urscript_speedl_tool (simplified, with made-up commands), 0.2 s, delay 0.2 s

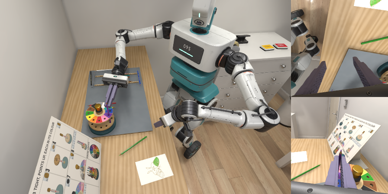R -172 617 551, -18 31 -93, -98 0 19, 7. L 105 703 517, -27 87 42, -85 0 -53, 76. Base. Camera 1640, 1 71 70, 100 -2 0

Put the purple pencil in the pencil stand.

right: speedl(in_tool([-0.019, 0.000, 0.006, 0.00, 0.00, 0.00]), a=5)
right: rq_move(255)
left: speedl(in_tool([0.000, 0.000, 0.000, 0.00, 0.00, 0.00]), a=5)
left: rq_move(103)
set_base([0.000, 0.000, 0.00])
